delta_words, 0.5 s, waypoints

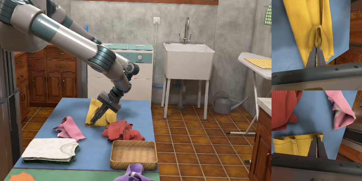R -208 671 1581, -61 79 0, -79 -61 0, 4. L -154 662 1900, -57 82 0, -82 -57 0, 4. Base. Camera 1476, 1 30 95, 100 -3 0

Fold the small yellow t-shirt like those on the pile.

R right 0 tipaway 0 close 4 L right 10 up 1 tipaway 0 open 1
